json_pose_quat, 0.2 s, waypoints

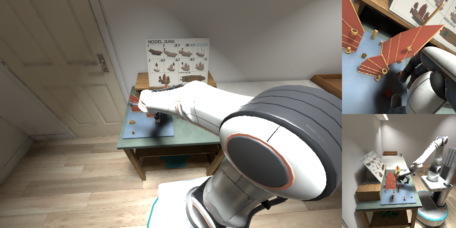R 537 136 67, 2 -2 -100, 91 -41 3, 17, tips 24 39 154, 24 94 156, 9 62 106, -14 57 94, -31 55 84. Base. Head -8 47. Camera 20 146 648, 67 -10 -73, -14 -99 0
{"arm": {"position": [0.537, 0.136, 0.067], "rotation": [0.015, 0.839, 0.544, 0.004], "gripper": 0.017, "thumb": [0.024, 0.039, 0.154], "index": [0.024, 0.094, 0.156], "middle": [0.009, 0.062, 0.106], "ring": [-0.014, 0.057, 0.094], "little": [-0.031, 0.055, 0.084]}, "base": [0.000, 0.000, 0.000], "head": [-0.140, 0.822]}

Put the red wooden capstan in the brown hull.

{"arm": {"position": [0.537, 0.136, 0.053], "rotation": [0.016, 0.839, 0.544, 0.008], "thumb": [0.024, 0.039, 0.155], "little": [-0.030, 0.055, 0.084]}}
